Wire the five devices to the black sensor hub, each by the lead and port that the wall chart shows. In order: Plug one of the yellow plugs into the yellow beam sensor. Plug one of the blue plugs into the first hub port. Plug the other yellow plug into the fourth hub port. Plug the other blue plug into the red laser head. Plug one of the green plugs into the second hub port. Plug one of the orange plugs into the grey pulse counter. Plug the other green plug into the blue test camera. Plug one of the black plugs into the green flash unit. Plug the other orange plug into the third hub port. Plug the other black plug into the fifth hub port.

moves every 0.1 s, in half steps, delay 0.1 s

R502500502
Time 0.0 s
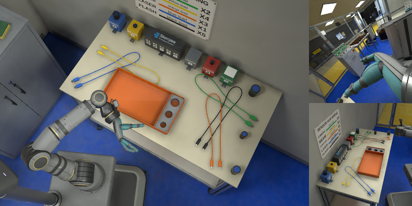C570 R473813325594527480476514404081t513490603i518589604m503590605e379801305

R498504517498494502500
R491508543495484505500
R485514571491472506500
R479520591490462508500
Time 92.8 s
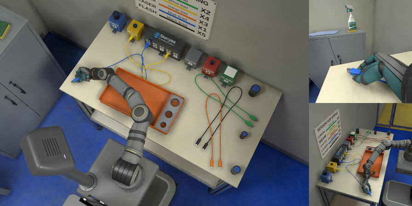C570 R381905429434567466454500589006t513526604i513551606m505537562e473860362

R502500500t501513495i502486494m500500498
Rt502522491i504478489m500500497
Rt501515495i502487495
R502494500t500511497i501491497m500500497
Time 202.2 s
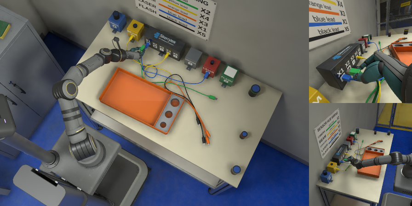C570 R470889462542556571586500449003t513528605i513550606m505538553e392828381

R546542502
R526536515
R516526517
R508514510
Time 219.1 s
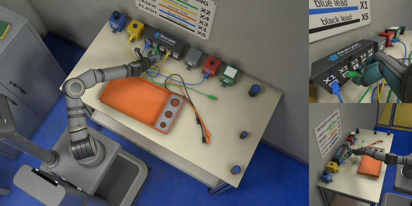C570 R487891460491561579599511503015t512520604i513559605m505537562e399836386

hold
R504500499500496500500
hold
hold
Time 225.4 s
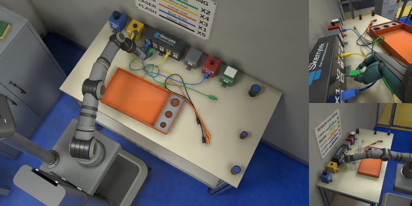C570 R480895463555568549537533413004t509527604i516549606m505538553e422847389

hold
hold
hold
hold
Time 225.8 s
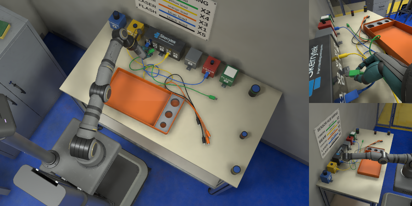C570 R480895463555570546528536411004t509527604i516549606m505538553e424855389

hold
hold
R504500501501492496500
R503502497500484492500
R501504494500476490500e489390478
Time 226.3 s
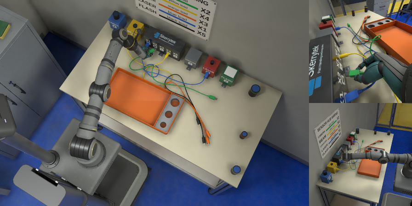C570 R480895463555569548533535412004t509527604i516549606m505538553e423848389

R500504492501470487500
R501504494501466485500
R503506495500464484500
R505506497499462484500
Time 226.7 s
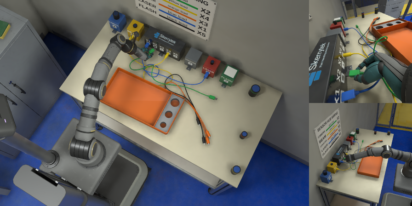C570 R480896463551564557549533419004t509527604i516549606m505538553e422836386

R508506498499462486500
R508506500499466488500
R506504499500478492500
hold
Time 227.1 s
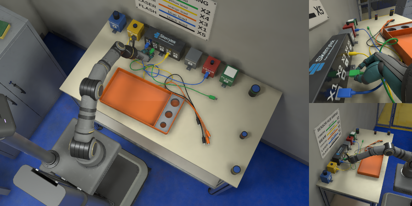C570 R481897463543561567567527431004t509527604i516549606m505538553e420829383

R502498500
R502498500
hold
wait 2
R502500502503506503500
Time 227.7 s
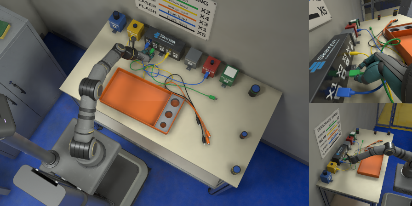C570 R481897463542560568569527433004t509527604i516549606m505538553e419828382

R503500505506508509500
R503500505506508509500
hold
hold
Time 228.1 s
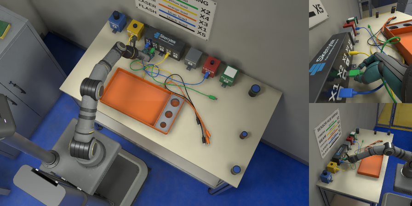C570 R482897464543560568565531431004t509527604i516549606m505538553e421829382

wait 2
R502498502
R505498505
R506498509
R508498510
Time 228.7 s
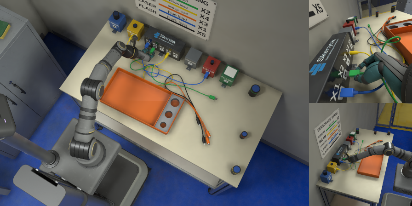C570 R482897464543560568565532431004t509527604i516549606m505538553e421829383

R506498509
hold
hold
hold
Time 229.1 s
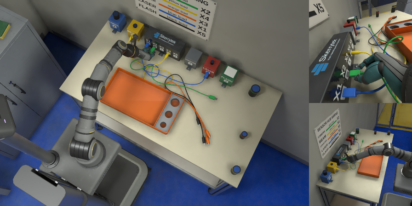C570 R482897465543560568565532431003t508528604i516549606m505538553e421831383

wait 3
R506500507t507521492i501479490
R506500509t508523491i502478489
R508500510
R506500511
Ri504478490
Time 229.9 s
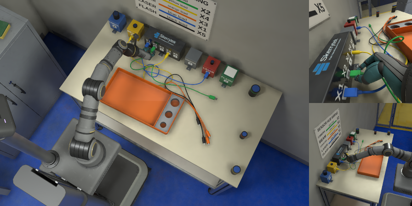C570 R483897466543560568565532431003t507528604i513549605m505538553e422832384

hold
hold
hold
hold
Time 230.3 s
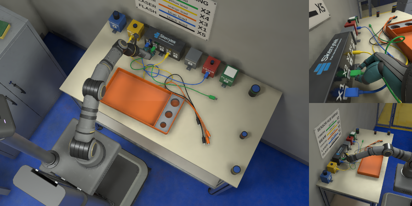C570 R483897467543560568565531431003t507529604i514549606m505538553e422832384

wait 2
R502500502t505511497i501488496
R502500498t500499500i500499500
R502500498i500501500
R500500498500500498500t500499500i500501500
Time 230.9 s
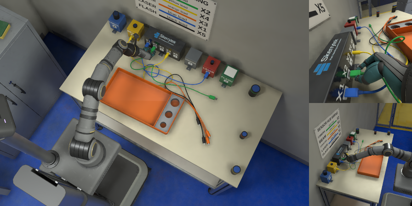C570 R483897466543560568565532431005t506526604i514551606m505538553e422832384

R500500498499496494500t501499500i500502500
R500500498495492489500t501498500i500502500
R500500498495488487500t503492500i499508499m500499503
R500500498495486485500t504494500i499507499m500500505
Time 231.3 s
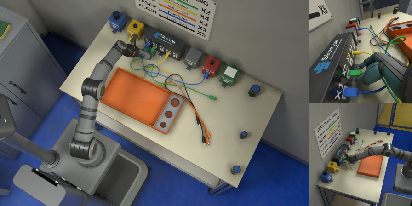C570 R483897466543559568568528432008t507525604i514553606m505538553e421831384

R500500498495486485500t504496500i499505499m500500505
R502502498495488485500t503499500i499501500m500500505
R502502498497488484500m500499504
R502500498497490486500m500499504
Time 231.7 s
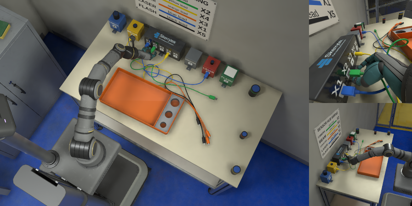C570 R483897466543557570576519438016t511520604i513559605m506537559e419830384

R500500498497490488500t501500500m500500502
R500500500495492489500
R502500500496492491500
R502500500498492490500
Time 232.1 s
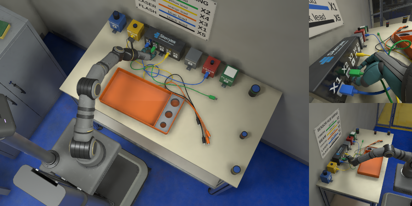C570 R483897466543556571581512442016t512520604i513559605m506537562e416830384

R502500498498492490500
R500500498498492490500e482502504
R502500498498492490500
R500500500496492491500
